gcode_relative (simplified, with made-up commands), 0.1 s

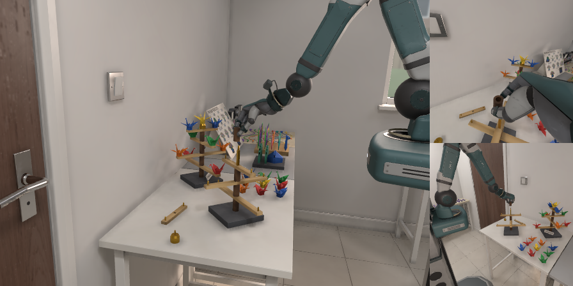R 542 59 298, 35 49 -80, 81 -58 0, 7, tips 15 33 124, 15 63 125, 6 45 62. Base. Camera 109 1005 506, 47 -85 -23, -87 -49 3

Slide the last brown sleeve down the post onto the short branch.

G91 G1 X-0.3 Y-1.5 Z-0.8 A0.0 B0.0 C0.0 S0.0
